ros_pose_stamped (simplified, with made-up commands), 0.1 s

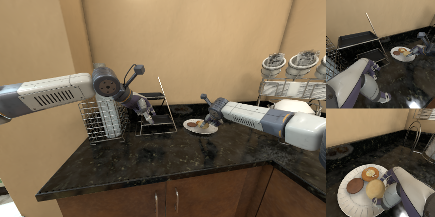R 803 -84 939, 36 42 -83, 76 -65 0, 34, tips 15 12 124, 15 79 125, 6 44 66, -10 41 59, -22 40 54. L 551 171 1060, 12 -55 -83, -98 -22 0, 52, tips 15 -1 124, 15 -93 125, 6 -43 75, -10 -40 66, -21 -39 60. Base. Head 14 17. Camera 141 22 1230, 93 23 -29, 24 -97 0
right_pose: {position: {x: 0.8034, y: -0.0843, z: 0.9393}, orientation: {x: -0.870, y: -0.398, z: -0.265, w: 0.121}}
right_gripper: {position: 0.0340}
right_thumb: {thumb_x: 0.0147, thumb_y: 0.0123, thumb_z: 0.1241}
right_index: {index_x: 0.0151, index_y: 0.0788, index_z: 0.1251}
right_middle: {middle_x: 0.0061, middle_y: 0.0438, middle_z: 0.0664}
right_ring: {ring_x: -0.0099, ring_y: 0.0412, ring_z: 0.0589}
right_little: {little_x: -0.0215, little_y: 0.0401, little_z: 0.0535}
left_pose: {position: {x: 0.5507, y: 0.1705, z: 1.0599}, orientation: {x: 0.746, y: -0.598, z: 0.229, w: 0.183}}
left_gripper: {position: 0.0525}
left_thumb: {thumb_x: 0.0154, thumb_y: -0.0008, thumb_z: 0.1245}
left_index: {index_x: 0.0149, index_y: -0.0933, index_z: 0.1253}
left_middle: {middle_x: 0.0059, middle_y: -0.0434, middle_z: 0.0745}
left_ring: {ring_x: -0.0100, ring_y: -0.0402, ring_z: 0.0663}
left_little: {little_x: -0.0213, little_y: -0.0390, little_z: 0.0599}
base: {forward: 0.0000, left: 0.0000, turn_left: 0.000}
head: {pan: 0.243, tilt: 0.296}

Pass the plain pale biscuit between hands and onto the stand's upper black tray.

right_pose: {position: {x: 0.7785, y: -0.0658, z: 0.9733}, orientation: {x: -0.842, y: -0.454, z: -0.256, w: 0.138}}
right_gripper: {position: 0.0188}
right_thumb: {thumb_x: 0.0151, thumb_y: 0.0193, thumb_z: 0.1235}
right_index: {index_x: 0.0158, index_y: 0.0721, index_z: 0.1244}
right_middle: {middle_x: 0.0061, middle_y: 0.0446, middle_z: 0.0650}
right_ring: {ring_x: -0.0100, ring_y: 0.0413, ring_z: 0.0587}
right_little: {little_x: -0.0214, little_y: 0.0408, little_z: 0.0529}
left_pose: {position: {x: 0.5501, y: 0.1708, z: 1.0602}, orientation: {x: 0.746, y: -0.598, z: 0.229, w: 0.182}}
left_gripper: {position: 0.0527}
left_thumb: {thumb_x: 0.0153, thumb_y: -0.0006, thumb_z: 0.1244}
left_index: {index_x: 0.0148, index_y: -0.0935, index_z: 0.1252}
left_middle: {middle_x: 0.0059, middle_y: -0.0434, middle_z: 0.0748}
left_ring: {ring_x: -0.0093, ring_y: -0.0403, ring_z: 0.0664}
left_little: {little_x: -0.0206, little_y: -0.0391, little_z: 0.0599}
